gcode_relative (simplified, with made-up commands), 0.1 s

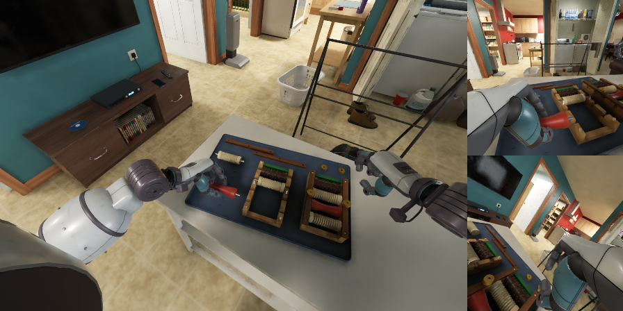R 640 -207 961, 34 17 -92, 83 41 38, 11, tips 24 36 134, 26 81 135, 8 55 93. L 495 202 879, 10 -52 -85, -99 -2 -10, 9, tips 21 -37 153, 24 -78 155, 9 -54 83. Camera 170 29 1472, 61 23 -76, 36 -93 0

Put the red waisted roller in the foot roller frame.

T1 G91 G1 X0.0 Y0.0 Z0.0 A0.0 B0.0 C0.0 S11.1
T2 G91 G1 X7.6 Y-18.5 Z1.6 A0.1 B-2.6 C-0.1 S0.0
